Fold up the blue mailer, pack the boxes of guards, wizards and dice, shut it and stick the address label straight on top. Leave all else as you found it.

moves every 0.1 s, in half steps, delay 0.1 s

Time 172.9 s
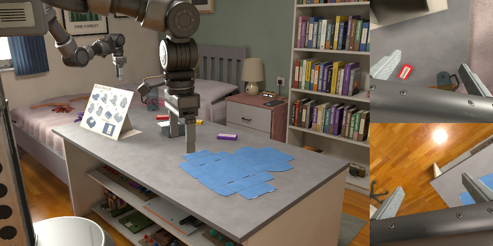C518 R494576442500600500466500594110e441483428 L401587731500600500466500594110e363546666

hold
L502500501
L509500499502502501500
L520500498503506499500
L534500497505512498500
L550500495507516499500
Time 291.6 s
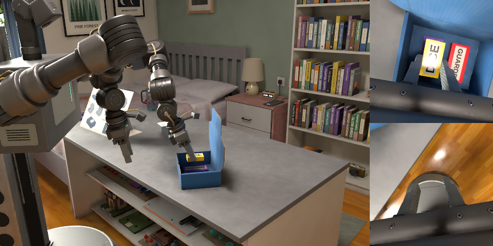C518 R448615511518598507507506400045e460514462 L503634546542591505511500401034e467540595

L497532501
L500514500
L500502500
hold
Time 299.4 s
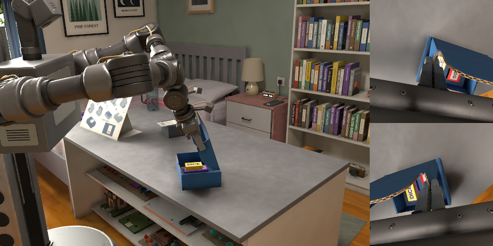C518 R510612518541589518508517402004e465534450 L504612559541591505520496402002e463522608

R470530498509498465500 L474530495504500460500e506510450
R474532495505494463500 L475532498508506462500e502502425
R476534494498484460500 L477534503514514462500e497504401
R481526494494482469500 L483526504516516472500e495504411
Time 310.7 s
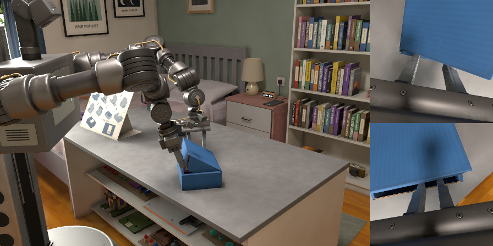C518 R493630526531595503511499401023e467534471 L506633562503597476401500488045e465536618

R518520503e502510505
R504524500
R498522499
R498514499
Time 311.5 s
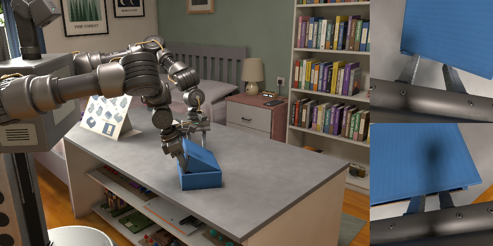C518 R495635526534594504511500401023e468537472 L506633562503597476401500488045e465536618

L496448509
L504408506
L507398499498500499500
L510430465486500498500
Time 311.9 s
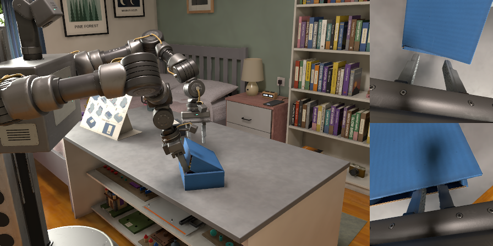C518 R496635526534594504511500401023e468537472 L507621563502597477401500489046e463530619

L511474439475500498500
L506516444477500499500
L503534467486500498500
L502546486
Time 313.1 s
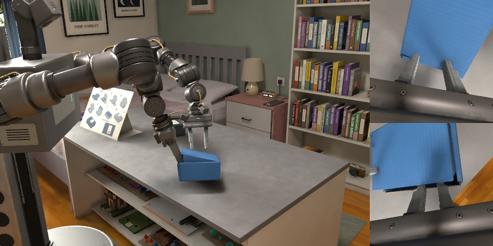C518 R489621521537593505503504400022e466528467 L508626552504593462401499489046e465537620

R478436434512530492500 L499536502
R483458458507520494500 L499532502
R493482482 L499530502
L501524503
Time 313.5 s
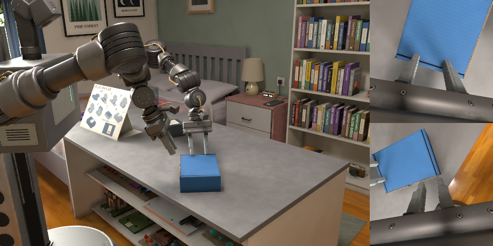C518 R485610510542590505487511401023e461518455 L508632553504593463401500489046e465541620

L501524503
hold
hold
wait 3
R508504501
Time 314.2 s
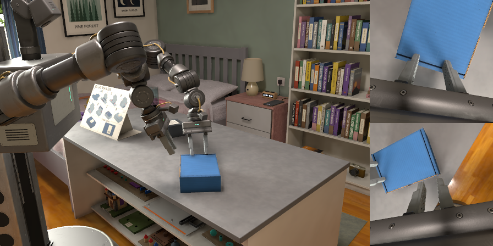C518 R485610510542591504487511401023e461518455 L508632553506593462401501489045e465541620

hold
hold
R504504500
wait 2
R510506528522508499513 L501488509500500504481
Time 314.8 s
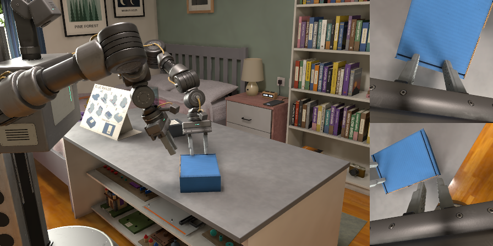C518 R486610510542591504487511401023e461518455 L508632553506593463401502489045e465541620

R516510555544518499500 L502452516500494504500e491460511
R519510569555524497500 L510420524501478503500
R516504570558524496500 L512412533503462503500
R515504572558524496500 L517420542504446506500
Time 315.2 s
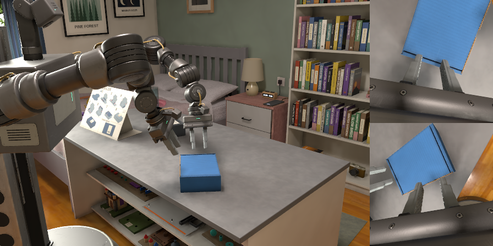C518 R489612519544587521478533408036e463525449 L509624555506593463401500483029e464535623

R518506571558524496500e509576469 L522434544506436507500
R519508569558524496500 L524442545506430507500
R519506569558524496500 L523444547507426505500
R517504566558524496500 L523444549507426505500
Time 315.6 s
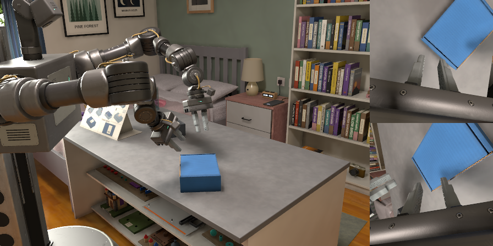C518 R492613533551573545465565433036e464540443 L513610564516594471417497444026e460526628

R519502567558524496500 L523446549506426507500
R518502564558524496500e489626489 L523446549506426507500
R519502562556524496500e484630502 L521448548506426507500
R519502562558524496500e477640518 L520446550507424505500
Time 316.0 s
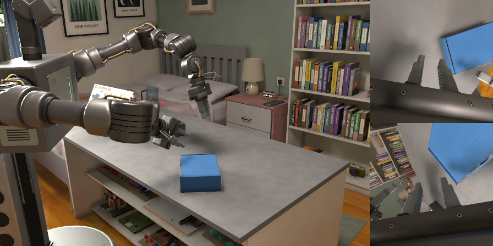C518 R496614546561552560458585469036e464562440 L518599574524596485455497411026e458520627

R520502556554524497500e474634535 L517450546507430505500e494464463
R514500534536516496500e481588529 L511468531504454502500e495470472
R505498515517508496500 L503486512502480501500
hold
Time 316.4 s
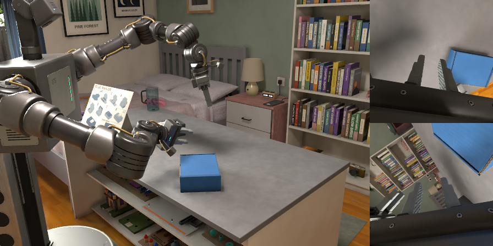C518 R499614557571530564457590505036e460585445 L521589582524597499499500400026e457514621

L500500500
hold
hold
R498500499
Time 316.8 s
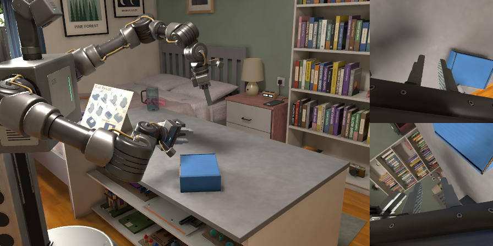C518 R499614557572528564458591507036e460586446 L521589583524597500501500400026e457513621

R496498500
hold
hold
hold
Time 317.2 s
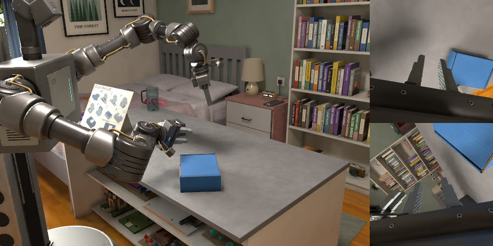C518 R499614557572528564458591507036e460587446 L521589583524597500501500400026e457513621

B500500501
R498500499 B500500509
B500500522
R499500502 L498500504 B500500538
R500500504 B500500550
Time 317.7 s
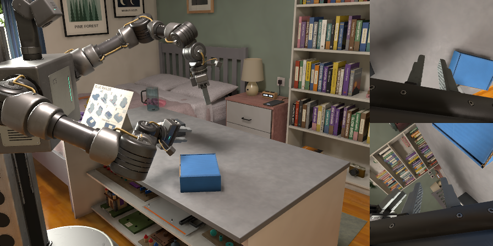C518 R497614562569528567458591505036e462587448 L519589589524597501505500400026e455513623

B500500560
R499500502 L499500502 B500500568
R499500502 B500500573
B500500576
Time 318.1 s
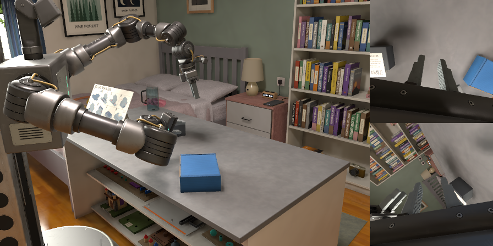C518 R490614588556528578458591498036e475587468 L506589618523597506523500403026e438513639

L499500502 B500500577
B500500573
B500500567
L499498497 B500500558
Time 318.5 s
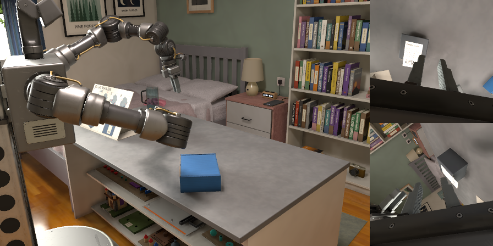C518 R475614617537528588459591488036e487587496 L484589650522597510544500410026e413513655

B500500548
L501498498 B500500534
R502500496 L503500497 B500500520
hold
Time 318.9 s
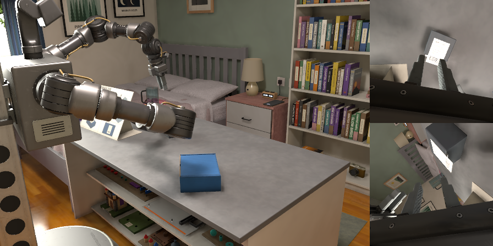C518 R463614631526528592461591483036e491587516 L468589665520597513555500416026e395513662

L504500495
R501498498
hold
hold
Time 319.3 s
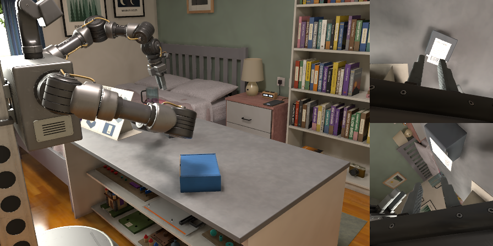C518 R463614631525528593461591483036e492587517 L468589665520597513555500417026e393513662

R500500500
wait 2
R494518519502500494500
R487538540505498489500
R481552550505498487500
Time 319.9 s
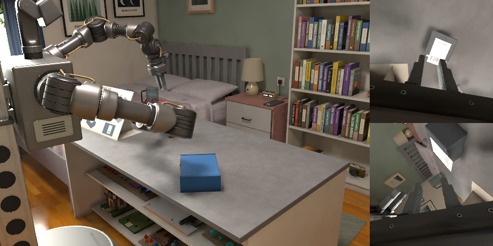C518 R463614632526527593462591484036e491588518 L468589665520597513555500417026e394513662

R483550549505498487500
R481550549505498487500e457536549
R486546548505498487500e458530547
R496540544505498489500e466524538
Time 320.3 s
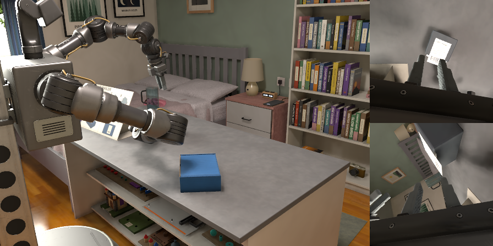C518 R459625642526522594471595486036e483596527 L468589665520597513555500417026e394513662

R513532536503500493500e476516527
R528518527502500496500e489504515
R533508520e498498506
R526504511e502496501
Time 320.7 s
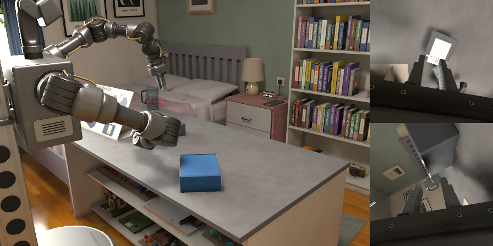C518 R461631650527518595477597489036e478600533 L468589665520597513555500417026e394513662

Re502496501
hold
hold
R498498499500500500465
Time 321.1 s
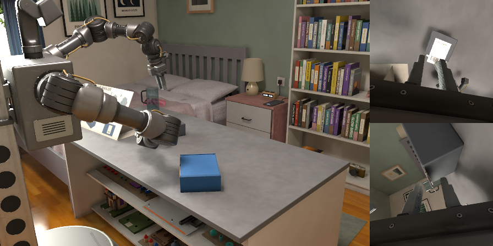C518 R464632652527518595477597489036e478599533 L468589665520597513555500417026e394513662

hold
hold
R500500500
hold
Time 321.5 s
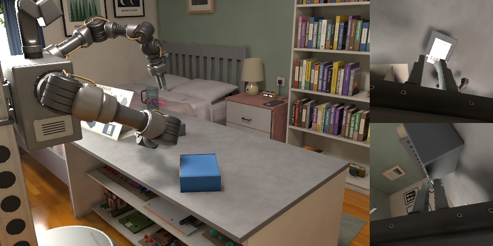C518 R464632652527518595477597489005e478599533 L468589665520597513555500417026e394513662

hold
hold
hold
hold
hold
